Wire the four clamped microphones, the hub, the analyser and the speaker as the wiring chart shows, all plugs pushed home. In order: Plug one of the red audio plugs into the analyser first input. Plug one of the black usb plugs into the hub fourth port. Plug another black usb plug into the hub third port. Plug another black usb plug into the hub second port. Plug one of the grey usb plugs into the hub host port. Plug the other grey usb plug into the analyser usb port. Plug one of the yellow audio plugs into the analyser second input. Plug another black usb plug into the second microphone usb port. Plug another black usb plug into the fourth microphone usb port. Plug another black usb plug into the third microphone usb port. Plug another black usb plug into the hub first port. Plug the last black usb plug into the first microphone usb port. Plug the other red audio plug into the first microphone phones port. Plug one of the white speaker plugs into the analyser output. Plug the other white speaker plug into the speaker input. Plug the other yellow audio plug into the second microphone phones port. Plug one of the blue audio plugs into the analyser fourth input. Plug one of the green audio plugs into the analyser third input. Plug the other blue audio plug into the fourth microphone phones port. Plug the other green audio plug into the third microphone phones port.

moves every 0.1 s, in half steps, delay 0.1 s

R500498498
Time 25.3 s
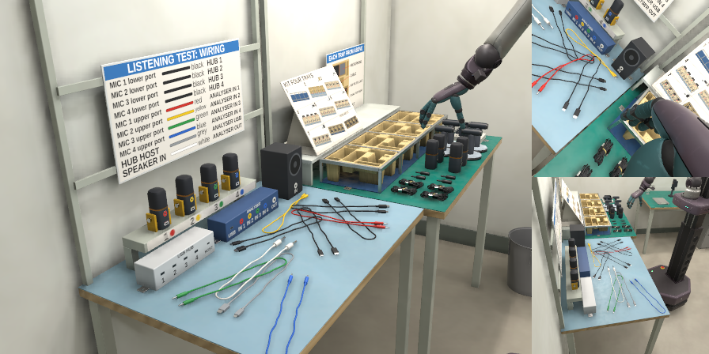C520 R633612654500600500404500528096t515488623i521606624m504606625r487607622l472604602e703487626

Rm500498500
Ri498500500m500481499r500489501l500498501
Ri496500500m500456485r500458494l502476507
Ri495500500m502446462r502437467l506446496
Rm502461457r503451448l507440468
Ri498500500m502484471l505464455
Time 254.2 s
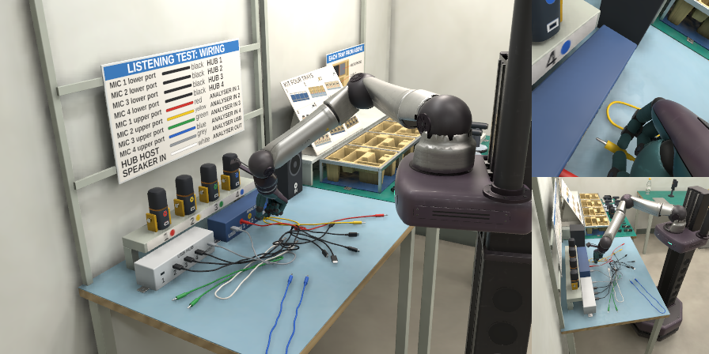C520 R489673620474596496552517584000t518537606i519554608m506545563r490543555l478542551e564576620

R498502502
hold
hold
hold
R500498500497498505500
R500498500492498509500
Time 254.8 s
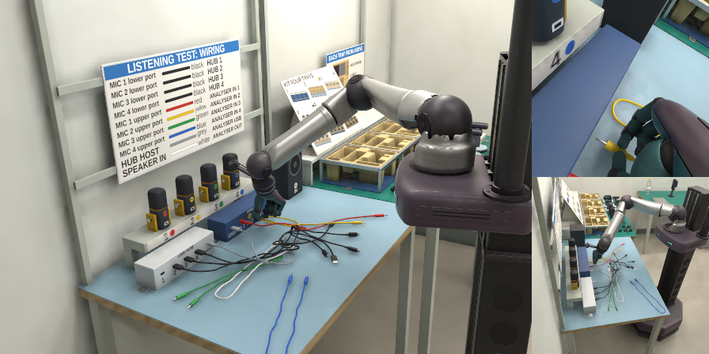C520 R488673621473596496551518584000t518537606i519554608m506545563r490543555l478542551e564577620

R500496500489496512500
R500496500492496511500
R498496498494498509500
hold
hold
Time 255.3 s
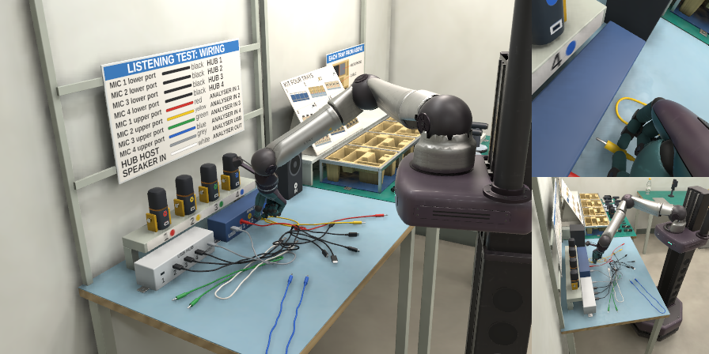C520 R488673621468594491548525584000t518537606i519554608m506545563r490543555l478542551e568577622

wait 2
R502500500
R500500502503498505500e505508503
R499502504
R497500504503498505500
R495498505
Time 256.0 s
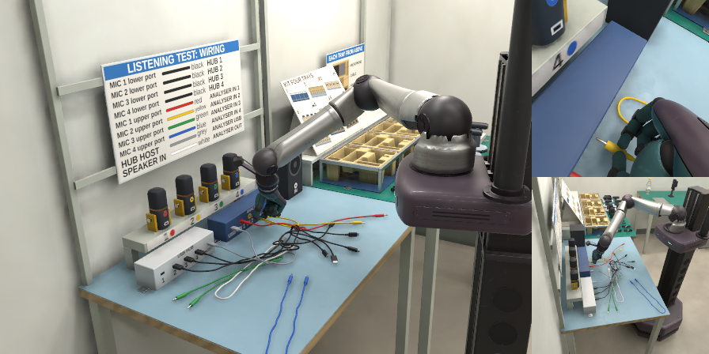C520 R487673621466594491547526584000t518537606i519554608m506545563r490543555l478542551e569578622

R493498505
R493498505
R493500505
R493498503
hold
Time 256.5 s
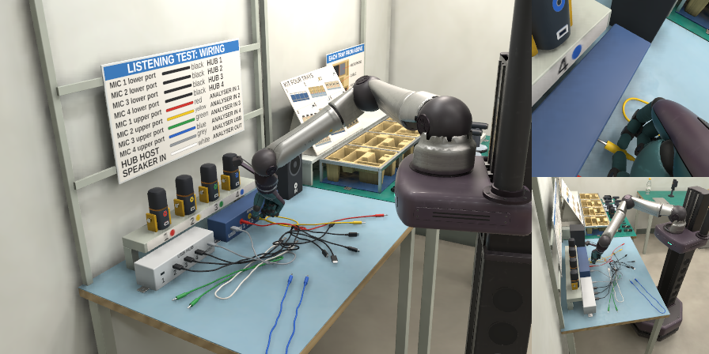C520 R486673622465593491547526585000t518537606i519554608m506545563r490543555l478542551e569578622

R498498502
hold
hold
hold
hold
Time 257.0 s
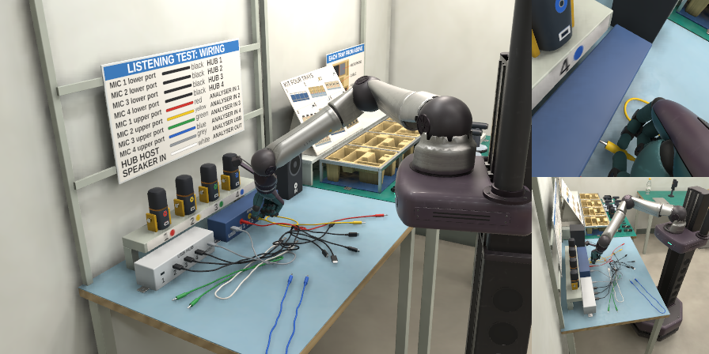C520 R486673622465593491547525585000t518537606i519554608m506545563r490543555l478542551e568578622

hold
hold
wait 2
R498498500
R496498501498504500500
R493496503498508500500
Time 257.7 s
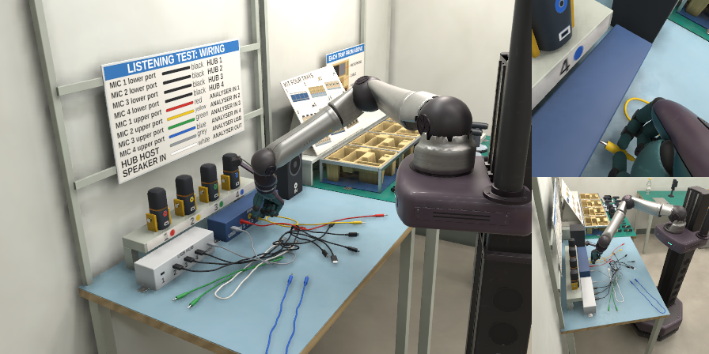C520 R486673622465593491547525585000t518537606i519554608m506545563r490543555l478542551e568578622

R489496504498510500500
R489496504498512498500
R489496504
R489496506498506500500
R488496508
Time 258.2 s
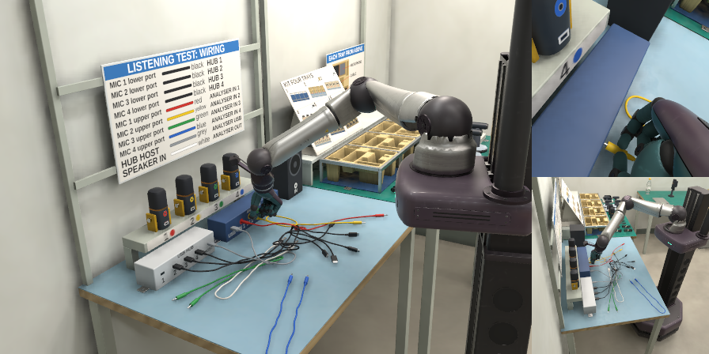C520 R484673623465594492552526581000t517537606i519554608m506545563r490543555l478542551e566579621

R488498508
R486498509
R484498509
hold
Rt505515492
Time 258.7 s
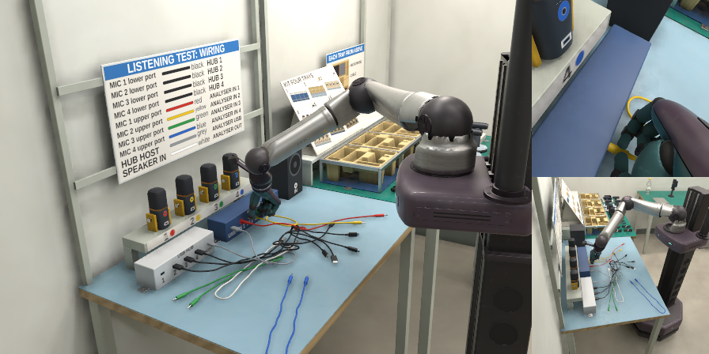C520 R483673624465593492553527580000t516537606i519554608m506545563r490543555l478542551e565579621

hold
hold
R496498501
R500498498t504511495i503487491
Rt501504498i501495497
R500498498t500499500i500501500
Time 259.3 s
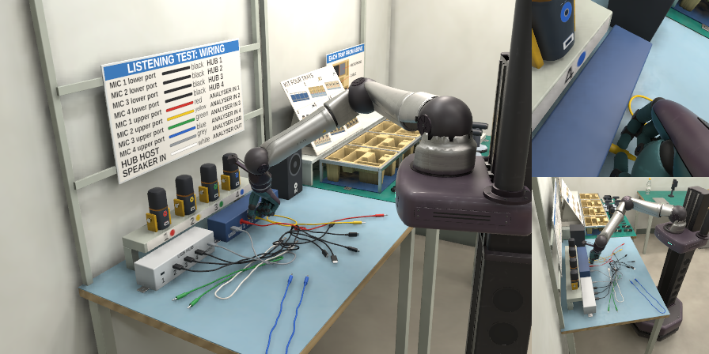C520 R483673624465593492553527580000t516537606i519554608m506545563r490543555l478542551e565579621

Rt500497501i500503500
Rt500495501i500505500
Rt501494502i499507500m500499505r500498504l500498504
Rt501497500m500499506l500499503
Rt501501499i499502500m500500506r500498507l501498506
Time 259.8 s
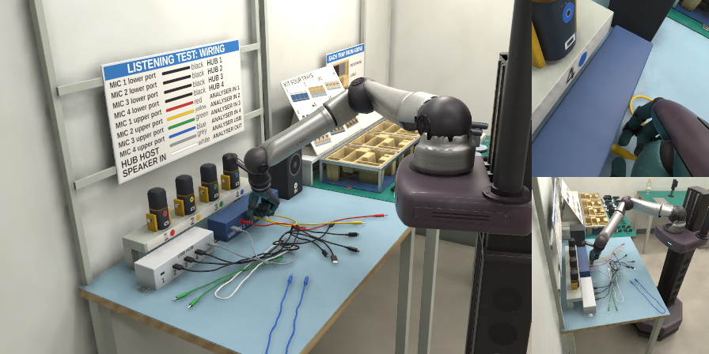C520 R483673624465593492553527580007t516530607i518561608m506544566r490542558l478541553e565579621

R505494497t501502499m500500506r500500504l501500503
R509482494m500500505r500500504l500500503
R519466488502496500500m500499503l500500502
R533450478502484498500m500500502r500500502
R545442470502470498500
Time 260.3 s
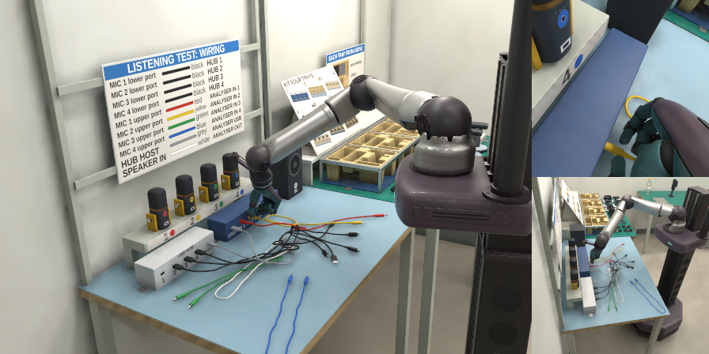C520 R485669622465593492551526582006t517532606i518562608m506543573r490541564l478540558e568575622

R550448465503452496500t500499500r500499501l501500501
R552456466503440496500r500499501e567448512
R550468467505432497500e569456510
R546476467505428497500l500499501e570462508
R541482468505426497500e566464506
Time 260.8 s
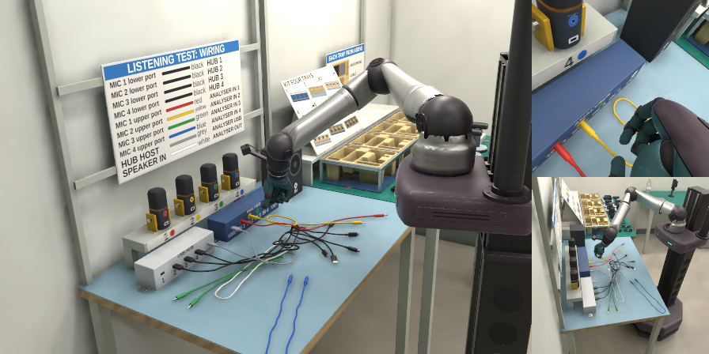C520 R495660615473594482516523596007t517531606i518562608m506543574r490540566l479539559e581565624

R541488470506426499500
R539490471506426499500
R539492471506426499500e564468499
R537492471506426501500
R537494471506426501500
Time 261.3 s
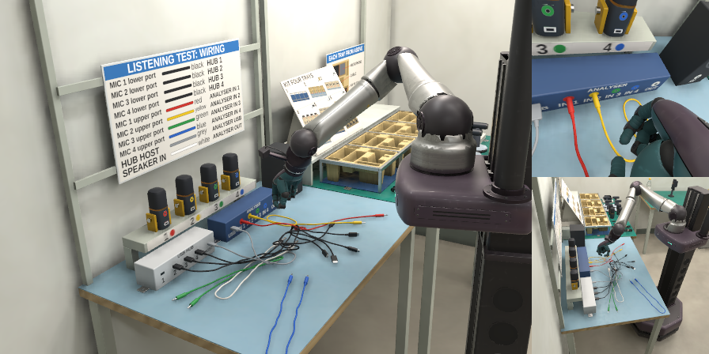C520 R502659610484596475471519594007t517531606i518562608m506543574r490540566l478539560e591559624

R537494471506426501500
R537494471506428501500e545460489
R537494471505428503500e538456485
R537494471504426503500e526448481
R537494469503426505500e505432475
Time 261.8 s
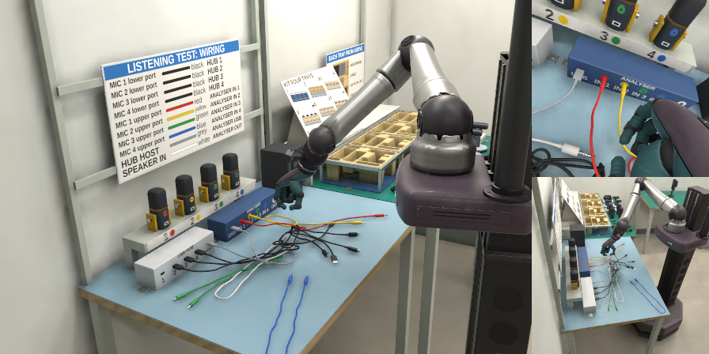C520 R510658604497597474428516568007t517531606i518562608m506543574r490540566l478539560e600552622

R537494469503426505500e476414467
R537494469503426505500e436392452
R537494471503426505500
R536492473503428507500
R534488474503428507500
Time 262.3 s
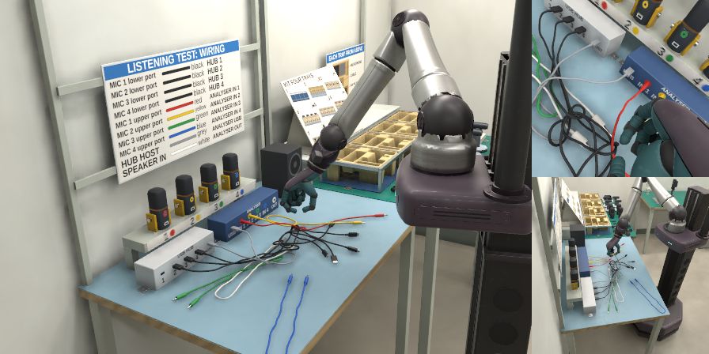C520 R518658598508597478402512518007t517531606i518562608m506543574r490540566l478539560e588529611

R536488473503428507500
R539490469501426506500
R541494470499426504500
R541496470499426504500
R541496470499426504500
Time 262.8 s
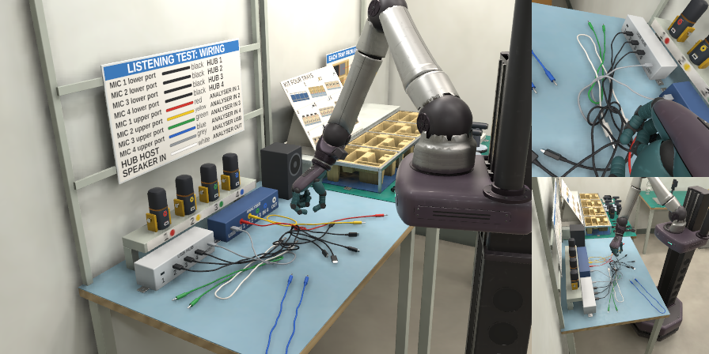C520 R525656593512598485404508472007t517531606i518562608m506543574r490540566l478539560e576522604

R541496470497426504500
R539498469497426504500
R539500469497426505500
R539506469497426505500e467510493
R539512469495426503500e462516496
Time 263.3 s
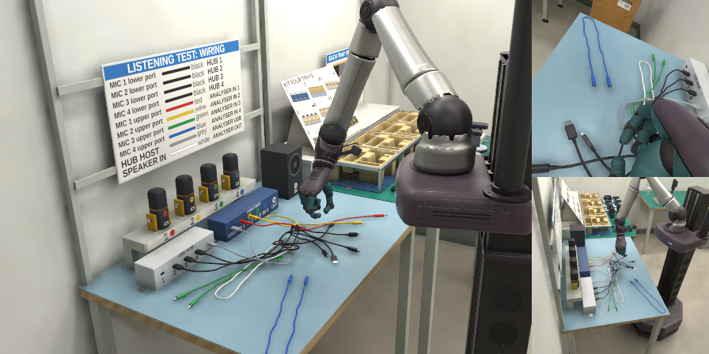C520 R533656587516598491430504428007t517531606i518562608m506543574r490540566l478539560e571522602

R537520471495430503500e459522500
R536530473496434501500
R531546478498446502500
R522560482498458502500
R515562489498474502500
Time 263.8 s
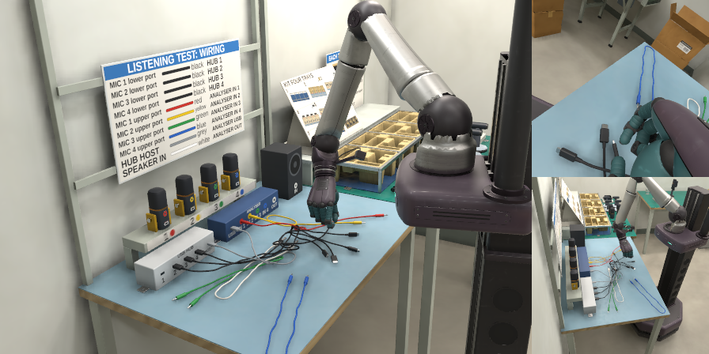C520 R540662582517599496469501405007t517531606i518562608m506543574r490540566l478539560e563527602

R507554493
R505536497
hold
hold
hold
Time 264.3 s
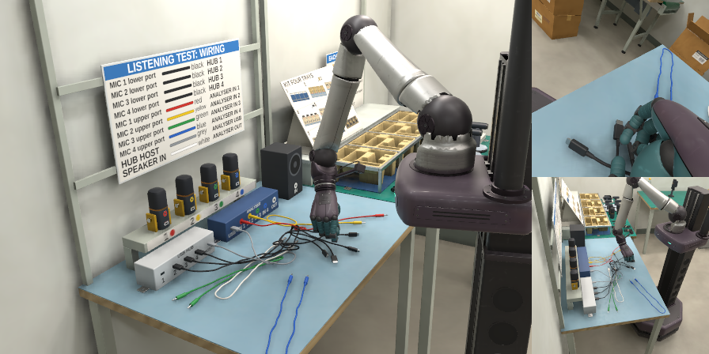C520 R541670581517599496477500403007t517531606i518562608m506543574r490540566l478539560e559536606

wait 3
R510508500503506507500
R522516501505512513500
R535526501506518522500
R538534502507520524500
R533538501506516522500
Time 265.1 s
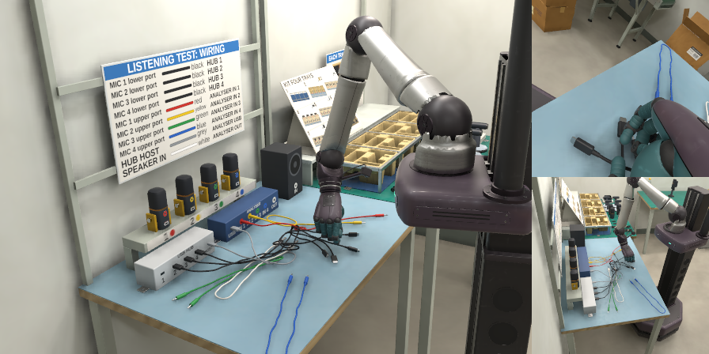C520 R543673582511599497472501404007t517531606i518562608m506543574r490540566l478539560e565537610

R522538501505512515500
R513528499e543532527
R506518499e527522516
Re516512510
hold
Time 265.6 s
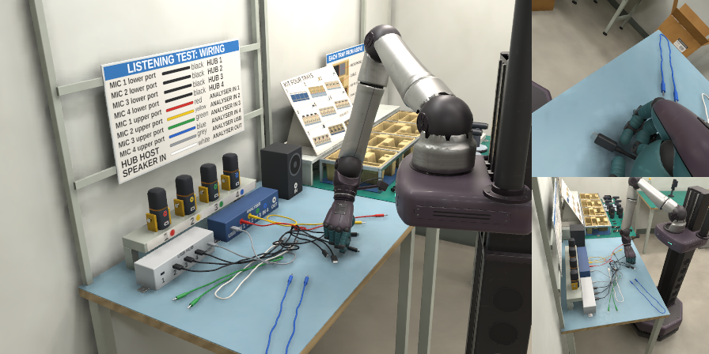C520 R547679582501600500464500407007t517531606i518562608m506543574r490540566l478539560e577544617

hold
Rt500505500i500495500
hold
Ri501495500
Rt500502500i501495500
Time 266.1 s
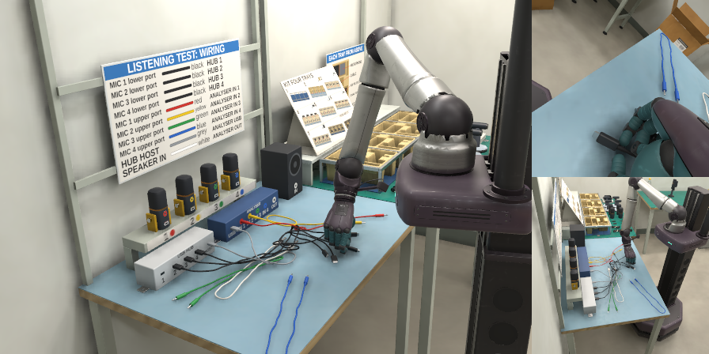C520 R547680582501600500464500407002t517535606i518559608m506543574r490540566l478539560e578545618

Ri501495500
Rt500502500i500495500
Rt500500499i500498498
Rt501508495i502491494m500500497r500500498l501501498
Rt502514492i503486491r500500497
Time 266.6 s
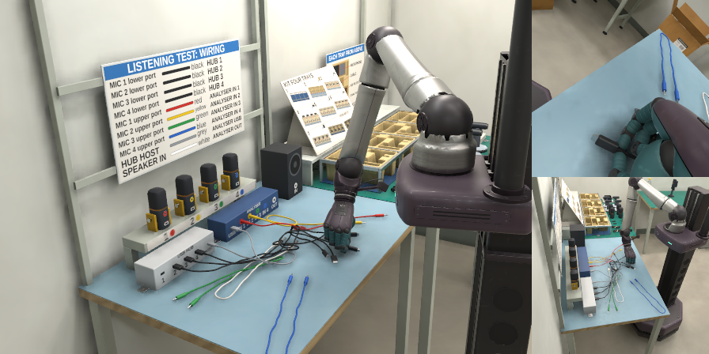C520 R547680582501600500464500407000t517536606i519554608m506544574r490540566l479539560e578545618

Rt502515492i502485491m500500497r500500497l501500497
Rm500500497r500500497l501500497
R500496498m500500497r500500497
R500490498t503514493i503488491m500500497r500500497l500500498
R500482498i503487491m500500497r500500497l500500498
